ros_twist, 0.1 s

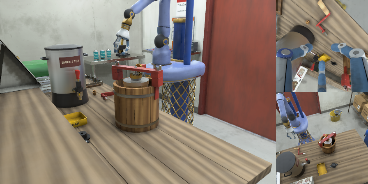R 420 -43 1092, 38 -3 -93, -5 100 -6, 50, tips 0 -33 147, 28 16 147, -29 16 147. Base. Camera 1190 1164 1266, -58 -75 -31, -79 61 -2

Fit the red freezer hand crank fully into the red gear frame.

twist: {linear: {x: 0.142, y: -0.053, z: -0.162}, angular: {x: -0.26, y: 0.08, z: 0.54}}
gripper: {position: 0.050}
thumb: {thumb_x: 0.000, thumb_y: 0.000, thumb_z: 0.000}
index: {index_x: 0.000, index_y: 0.000, index_z: 0.000}
middle: {middle_x: 0.000, middle_y: 0.000, middle_z: 0.000}
cmd_vel: {linear: {x: 0.001, y: 0.003}, angular: {z: 0.00}}
